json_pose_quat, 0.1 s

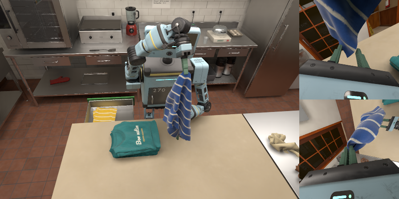R 461 -9 1532, 56 8 -82, -83 4 -56, 4. L 449 50 1002, 96 -27 -3, -24 -79 -57, 43. Base. Camera 1164 -277 2004, -74 11 -67, 12 99 3
{"right": {"position": [0.461, -0.009, 1.532], "rotation": [0.239, -0.671, 0.679, -0.177], "gripper": 0.004}, "left": {"position": [0.449, 0.050, 1.002], "rotation": [0.116, -0.647, 0.306, -0.688], "gripper": 0.043}, "base": [0.000, 0.000, 0.000]}

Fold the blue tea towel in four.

{"right": {"rotation": [0.239, -0.672, 0.679, -0.177], "gripper": 0.002}, "left": {"position": [0.450, 0.050, 1.002], "gripper": 0.030}}
